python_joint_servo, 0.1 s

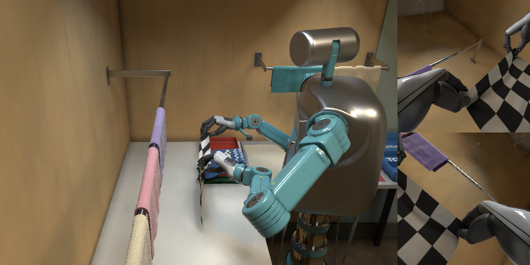R joints -5 2 -2 129 34 -36 -28, 479 -138 289, 73 30 -62, 57 23 79, 0, tips 15 44 123, 22 53 126, 5 52 124. L joints 61 56 -105 138 -48 -70 103, 423 119 289, 75 -27 -61, -57 21 -79, 0, tips 15 -44 122, 22 -54 125, 4 -52 123. Torso joints 394. Base. Camera 220 1208 986, 18 -88 -45, -98 -21 0
right.servo_j([-0.079, 0.035, -0.044, 2.248, 0.602, -0.627, -0.484])
right.gripper.move(0.000)
right.move_thumb(0.015, 0.044, 0.123)
right.move_index(0.022, 0.053, 0.126)
right.move_middle(0.005, 0.052, 0.124)
left.servo_j([1.072, 0.976, -1.838, 2.410, -0.844, -1.226, 1.793])
left.gripper.move(0.000)
left.move_thumb(0.015, -0.044, 0.122)
left.move_index(0.022, -0.054, 0.125)
left.move_middle(0.004, -0.052, 0.123)
torso.move(0.394)
base.move(0.000, 0.000, 0.000)

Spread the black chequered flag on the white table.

right.move_thumb(0.017, 0.056, 0.118)
right.move_index(0.020, 0.043, 0.121)
right.move_middle(0.005, 0.048, 0.122)
left.move_thumb(0.017, -0.053, 0.119)
left.move_index(0.020, -0.045, 0.121)
left.move_middle(0.004, -0.050, 0.122)
